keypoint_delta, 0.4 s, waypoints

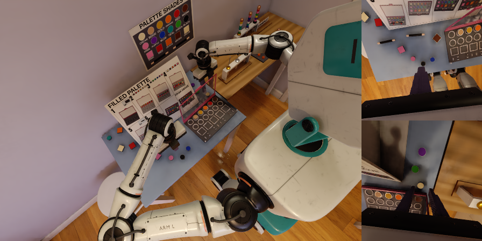R 49 795 574, 10 99 -10, 74 0 67, 45. L -121 700 203, 0 100 1, 79 0 61, 0. Base. Camera 857, -12 90 43, 99 13 0

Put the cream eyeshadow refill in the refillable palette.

R499512493499500501498500502 L497505488501500498501500498
